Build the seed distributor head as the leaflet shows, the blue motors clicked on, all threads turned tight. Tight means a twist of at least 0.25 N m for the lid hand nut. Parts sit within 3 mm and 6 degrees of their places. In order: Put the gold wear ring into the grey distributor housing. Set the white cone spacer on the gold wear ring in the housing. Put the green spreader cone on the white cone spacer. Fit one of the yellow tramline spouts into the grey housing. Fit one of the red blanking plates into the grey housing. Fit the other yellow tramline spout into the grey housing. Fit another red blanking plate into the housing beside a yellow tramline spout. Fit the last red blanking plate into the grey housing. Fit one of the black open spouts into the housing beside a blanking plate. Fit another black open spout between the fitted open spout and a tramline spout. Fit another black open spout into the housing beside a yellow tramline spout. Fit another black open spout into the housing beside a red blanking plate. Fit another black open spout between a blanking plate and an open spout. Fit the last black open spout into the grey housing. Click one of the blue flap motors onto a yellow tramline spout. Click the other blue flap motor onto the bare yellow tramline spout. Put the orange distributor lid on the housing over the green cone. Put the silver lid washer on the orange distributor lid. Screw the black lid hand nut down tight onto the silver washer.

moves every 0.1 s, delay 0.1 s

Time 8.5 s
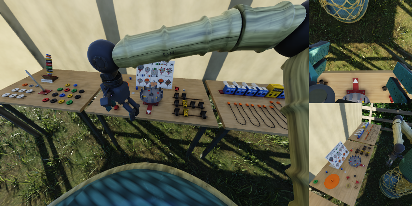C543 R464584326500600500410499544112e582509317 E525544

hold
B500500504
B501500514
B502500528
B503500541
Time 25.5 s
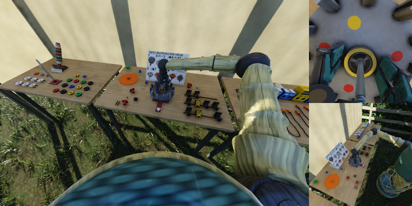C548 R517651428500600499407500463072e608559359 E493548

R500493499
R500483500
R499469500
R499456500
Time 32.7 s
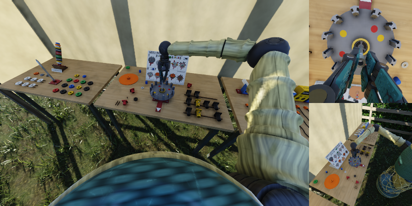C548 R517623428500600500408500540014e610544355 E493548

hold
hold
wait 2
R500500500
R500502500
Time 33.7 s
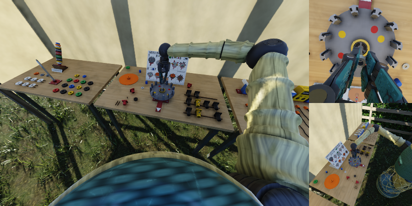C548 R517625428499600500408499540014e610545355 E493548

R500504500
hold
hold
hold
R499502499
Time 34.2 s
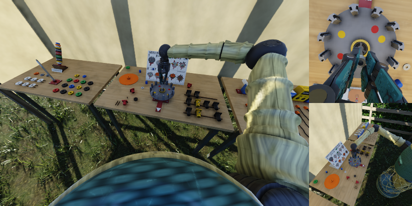C548 R517627428499600500408499540014e610546355 E493548

R499506500
R500514500
R500521500
R500532500
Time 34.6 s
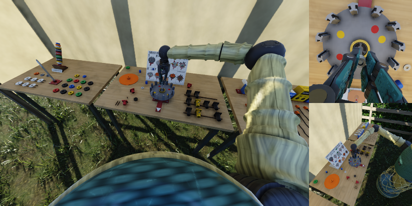C548 R516629429499600501408499540014e609547356 E493548

R500545500
R500534501
R500523499
R499515500
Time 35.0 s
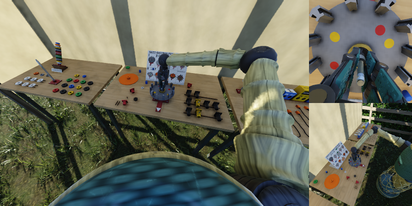C548 R517643428500600500408500540014e608553358 E493548

R499509500
R500504500
hold
hold
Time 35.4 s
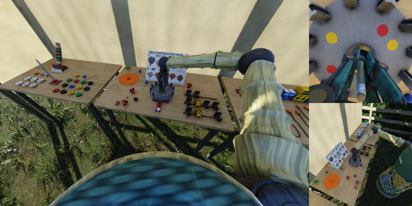C548 R517647428499600500408499540014e608555358 E493548

R499500500500500500519
hold
hold
hold
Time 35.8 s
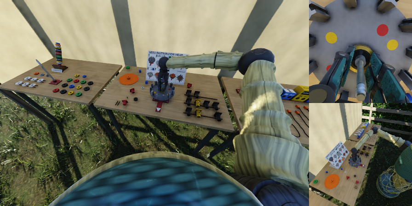C548 R517647428499600500408499540034e608555358 E493548

R500498499
R500496499
R500488500
R500478500
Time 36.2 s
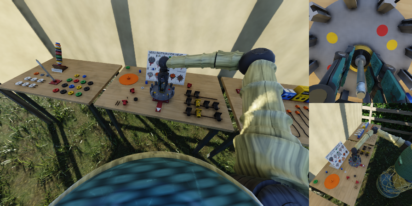C548 R517646428499600500408499540034e608554358 E493548

R499468500e504490496
R499460500
R500457500
R500456500
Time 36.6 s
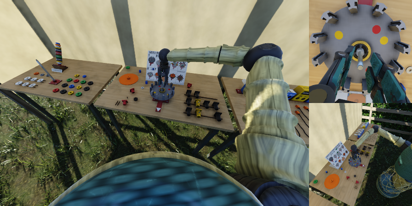C548 R517631428499600500408499540034e610550356 E493548

R500459500
R499465500
R499475500
R499485500
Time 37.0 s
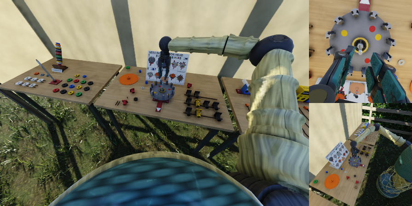C548 R517614428499600500408499540034e610542354 E493548

R500494499
hold
hold
hold
B500500502
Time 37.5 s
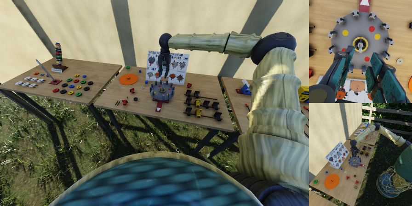C548 R517612428499600500408499540034e610540353 E493548

B500500507
B500500515
B500500524
R497500500 B500500532
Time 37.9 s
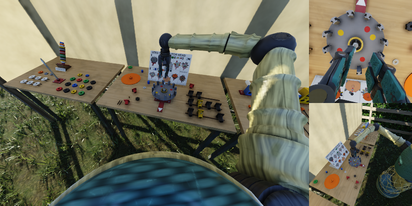C548 R517612428499600500408499540034e611540352 E493548

B500500540
B500500547
B500500553
R498500500 B500500559
